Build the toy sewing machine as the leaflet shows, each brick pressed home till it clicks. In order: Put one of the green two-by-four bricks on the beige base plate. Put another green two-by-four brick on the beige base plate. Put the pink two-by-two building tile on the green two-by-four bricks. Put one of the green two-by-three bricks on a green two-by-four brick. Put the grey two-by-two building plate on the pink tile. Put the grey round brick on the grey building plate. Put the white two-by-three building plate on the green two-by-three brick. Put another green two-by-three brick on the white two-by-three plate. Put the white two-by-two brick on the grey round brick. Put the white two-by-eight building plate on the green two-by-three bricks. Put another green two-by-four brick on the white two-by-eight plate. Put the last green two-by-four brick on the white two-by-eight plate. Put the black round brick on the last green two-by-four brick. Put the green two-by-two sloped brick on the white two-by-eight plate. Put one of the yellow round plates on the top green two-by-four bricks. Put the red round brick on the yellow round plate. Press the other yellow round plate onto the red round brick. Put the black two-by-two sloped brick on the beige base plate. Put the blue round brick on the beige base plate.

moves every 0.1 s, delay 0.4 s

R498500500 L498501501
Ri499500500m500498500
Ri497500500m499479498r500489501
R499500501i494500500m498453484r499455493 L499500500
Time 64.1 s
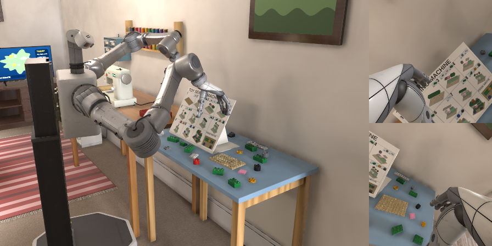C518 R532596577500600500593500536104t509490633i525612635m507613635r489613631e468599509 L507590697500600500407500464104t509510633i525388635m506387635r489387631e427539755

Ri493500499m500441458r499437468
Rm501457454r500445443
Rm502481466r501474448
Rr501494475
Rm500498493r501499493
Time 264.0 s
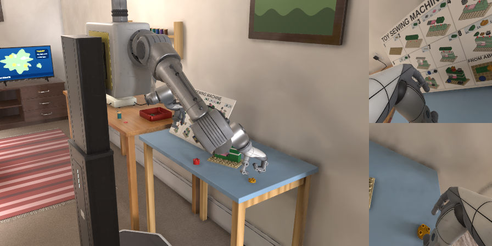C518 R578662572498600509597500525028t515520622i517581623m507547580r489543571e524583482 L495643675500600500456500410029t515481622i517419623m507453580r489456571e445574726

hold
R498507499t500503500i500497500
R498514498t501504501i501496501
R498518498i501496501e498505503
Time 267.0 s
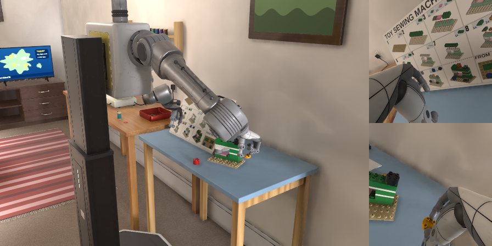C518 R571646586496600508587500550013t516530622i518570623m507548572r489545564e535575485 L492643677500600500456500410029t515481622i517419623m507453580r489456571e441573729

R481490545500486500500t500504499i500496498r500500499
R484498537500489500500t500505499i501495498
R488508527501491500500t500504499i501496498m500500499
R492516517501492501500t500504499e505505516
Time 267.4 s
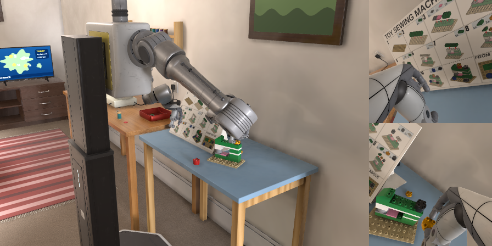C518 R563638608494600507573500568013t516530622i518570624m507548572r489545563e545579499 L492643677500600500456500410029t515481622i517419623m507453580r489456571e441573729

R495518508t500505499e502503509
R498515503500498500500t500504499m500500501r500500501
R499509500i500497499
hold
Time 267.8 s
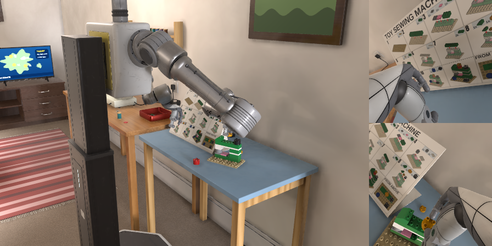C518 R556637624493600506561500580013t516530622i518570623m507548571r489545563e550583512 L492643677500600500456500410029t515481622i517419623m507453580r489456571e441573729

Rm500500501r500500501
hold
R500501500
R502502500501499501500
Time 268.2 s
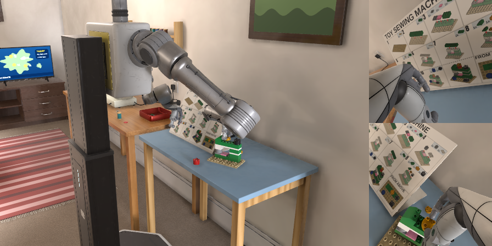C518 R555642626492600505557500582013t516530622i518570623m507548571r489545563e550585514 L492643677500600500456500410029t515481622i517419623m507453580r489456571e441573729

R504502501502499502500
R504503501502499502500
R503505501
hold
hold
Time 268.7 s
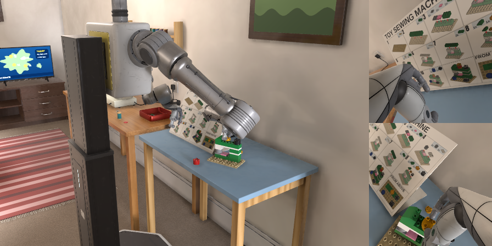C518 R556643626491599506556500583013t516530622i518570623m507548572r489545564e550585514 L492643677500600500456500410029t515481622i517419623m507453580r489456571e441573729

hold
R499501499500501500500
hold
R499501499500501500500
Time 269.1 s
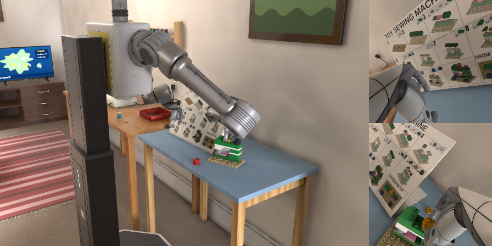C518 R557644627489599507556500583013t516530622i518570623m507548572r489545564e550584514 L492643677500600500456500410029t515481622i517419623m507453580r489456571e441573729

hold
R498502500
R499504500
R499504500
hold
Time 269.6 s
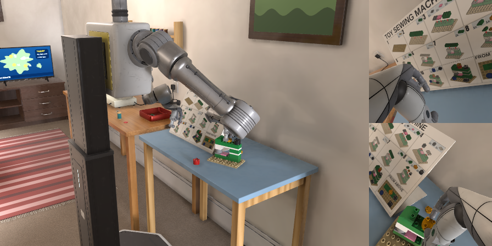C518 R557644626489599507557500582013t516530622i518570623m507548572r489545564e550585513 L492643677500600500456500410029t515481622i517419623m507453580r489456571e441573729

Rt500504499i501496499
Rt500505499i501495499r500500499
Rt500506498i501495498m500500498r500500498
Rt500507499i501494498m500500497r500501498
Rt500510498i501491497
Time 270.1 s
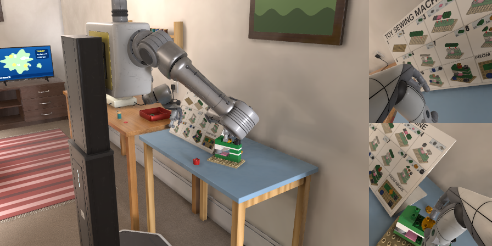C518 R557645627489599508557500582013t516530622i518570623m507548572r489545564e549585514 L492643677500600500456500410029t515481622i517419623m507453580r489456571e441573729

Rt501517495i502484493m500500499
R499503499t502523492i504478489
R499505499t502524491m500501499r500500499
R499507499t502525491
R499509499t502525491i504477488
R499510499t502524491r500501499
R499511500t502524491i502477488
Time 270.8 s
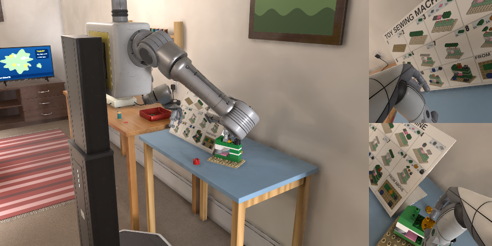C518 R557645627489599508557500582013t516530623i518569623m507548569r489546562e549585514 L492643677500600500456500410029t515481622i517419623m507453580r489456571e441573729

R498512500t502523492m500500499
Rt502524493i493480489
R501512497t502524492i499478488
Rt503525492
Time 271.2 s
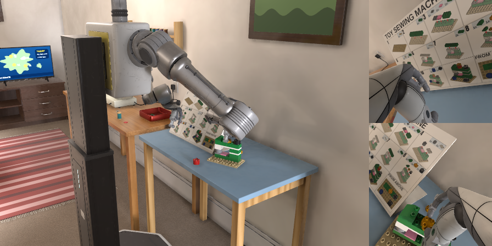C518 R557646627490599508557499582012t516531622i525569624m507549568r489546561e549586514 L492643677500600500456500410029t515481622i517419623m507453580r489456571e441573729

Rt503525491
Rt502525491i504477489
Rt502519495i503483493
R500505498t501506499i500494498
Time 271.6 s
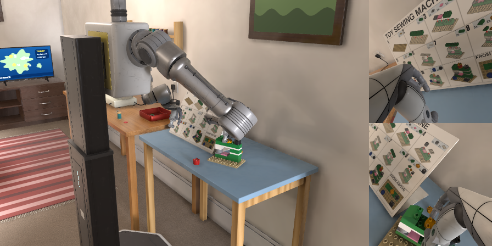C518 R556646628490599508556499583014t516529622i518570623m507549567r489547560e549586514 L492643677500600500456500410029t515481622i517419623m507453580r489456571e441573729

R499501499500500501500t500499501i497500500
R499499500i498501500
R498496500t500498500i499501500
R498489500t500499500i499501500
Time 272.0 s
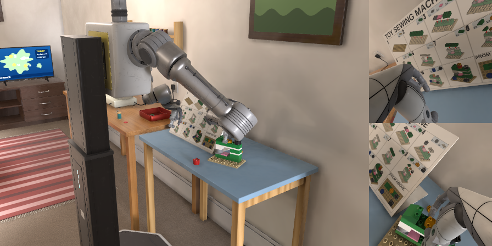C518 R557647627490599508557499582013t516530621i522569623m507549567r489547560e548587514 L492643677500600500456500410029t515481622i517419623m507453580r489456571e441573729

R498480500500500499500t500497500i499503500
R499469500499502499500t499494500i499507500m500499504r500498503
R498460501499504498500t499492500i499509500m500499506r500499505e515483504
R496459500499505498500i498508500m500499506r500499506e515483505
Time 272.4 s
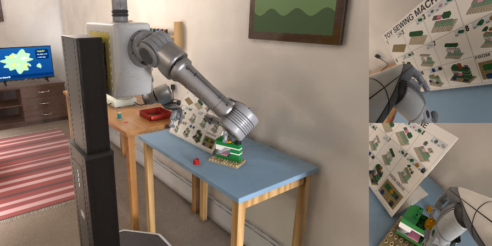C518 R557646627489599508557500582015t516528622i519571623m507549567r489547560e549586514 L492643677500600500456500410029t515481622i517419623m507453580r489456571e441573729

R493464498499505499500m500500507r500499506
R486475497499504499500m500500506r500499505
R479487495498504499500m500500505r501498504
R472504493498504499500
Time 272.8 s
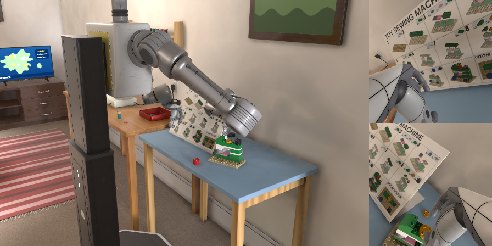C518 R556634627491599508559499581023t515523622i518577623m507548571r489546563e552582514 L492643677500600500456500410029t515481622i517419623m507453580r489456571e441573729

R466518492498505498500m500500502
R460531490498506498500r500500501
R456537489498506498500e470535504
R455541488497507498500e466535503
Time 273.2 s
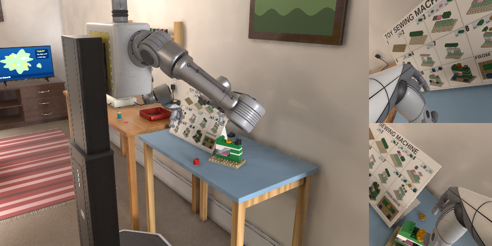C518 R551623626493600507564499577029t515520622i516582623m507548578r489544570e554580515 L492643677500600500456500410029t515481622i517419623m507453580r489456571e441573729

R456542489497507498500e464534503
R461542491498507498500e464530502
R468541492498506498500e468524502
R477537494498505499500e476517502
